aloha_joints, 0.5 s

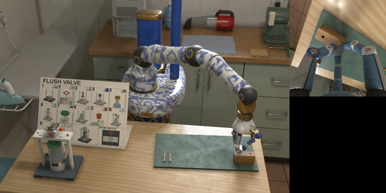R joints -58 67 -31 41 29 76 123, 495 473 89, 1 1 -100, 8 -100 0, 23, tips 0 -12 147, 20 12 147, -20 12 147. Torso joints 577. Base. Camera 1835 272 1102, -85 -13 -51, -14 99 -1
[-1.010, 1.166, -0.546, 0.723, 0.512, 1.335, 2.145, 0.16, 0.000, -0.012, 0.147, 0.020, 0.012, 0.147, -0.020, 0.012, 0.147, 0.577, 0.000, 0.000, 0.000]

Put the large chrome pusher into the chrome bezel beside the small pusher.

[-1.007, 1.150, -0.548, 0.706, 0.506, 1.365, 2.150, 0.03, 0.000, 0.000, 0.140, 0.004, 0.002, 0.138, -0.003, 0.002, 0.138, 0.577, 0.000, 0.000, 0.000]
